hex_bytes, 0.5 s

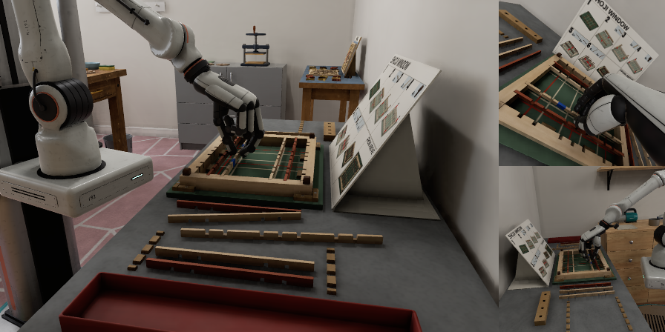R -25 276 897, 5 100 0, 98 -5 -18, 8, tips 21 52 177, 33 81 178, 9 81 178, -14 57 94, -30 55 84. Camera 314, 0 34 94, 100 0 0

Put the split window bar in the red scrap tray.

7FA800810800800800FFF80D8747E27FE7BC7F48027BC7EE8028007ED8038047F0
